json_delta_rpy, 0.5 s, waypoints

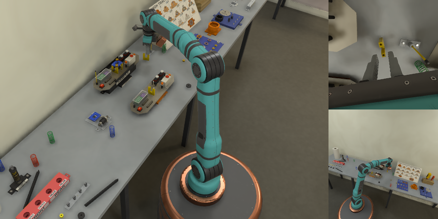R 503 -536 929, 0 0 -100, 2 -100 0, 23. Camera 201 1031 2125, 8 -68 -73, -98 -17 6

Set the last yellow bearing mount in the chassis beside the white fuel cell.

{"arm": {"position": {"x": 0.2, "y": 0.3, "z": -30.9}, "rotation": {"roll": -0.4, "pitch": 0.1, "yaw": -0.5}}}
